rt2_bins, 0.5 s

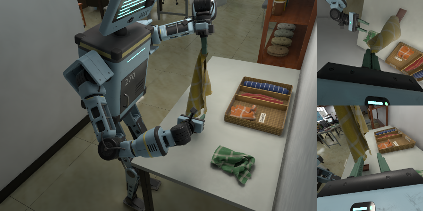R 489 -92 1049, 0 97 -25, 100 1 1, 40. L 458 53 1305, 22 -37 -90, -8 92 -39, 2. Base. Camera 809 -987 1825, -41 69 -60, 88 46 -7

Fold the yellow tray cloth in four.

0 134 156 142 128 128 128 174 128 128 128 128 128 128 255 128 128 128
